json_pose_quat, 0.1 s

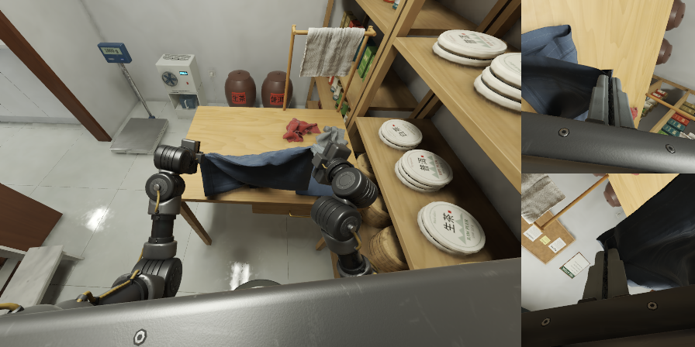R 514 -220 1117, 93 8 -37, -37 34 -86, 2. L 629 177 1003, 70 -11 -71, 67 -25 70, 3. Base. Head -6 54. Camera 123 -7 1557, 58 -6 -81, -10 -100 0
{"right": {"position": [0.514, -0.220, 1.117], "rotation": [0.477, -0.492, 0.665, -0.296], "gripper": 0.002}, "left": {"position": [0.629, 0.177, 1.003], "rotation": [0.271, 0.743, 0.550, 0.268], "gripper": 0.003}, "base": [0.000, 0.000, 0.000], "head": [-0.098, 0.949]}

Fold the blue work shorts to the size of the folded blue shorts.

{"right": {"position": [0.514, -0.219, 1.117], "rotation": [0.478, -0.492, 0.665, -0.296], "gripper": 0.001}, "left": {"position": [0.629, 0.178, 1.003], "rotation": [0.271, 0.742, 0.551, 0.268], "gripper": 0.000}}
